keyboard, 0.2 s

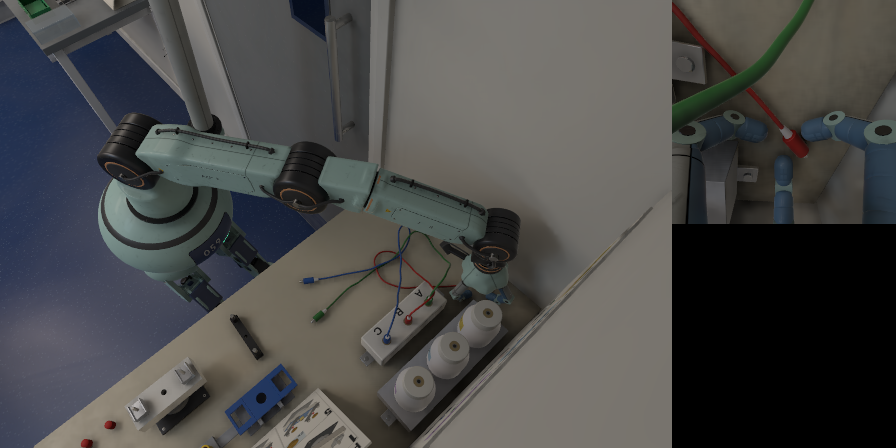R 267 922 361, 9 100 -1, 92 -8 37, 35, tips 0 -25 131, 22 13 133, -22 13 133. Base. Camera 922, -5 86 51, 100 5 0

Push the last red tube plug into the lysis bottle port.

> x9 thumb 0 3 0 index -2 -2 0 middle 2 -1 0
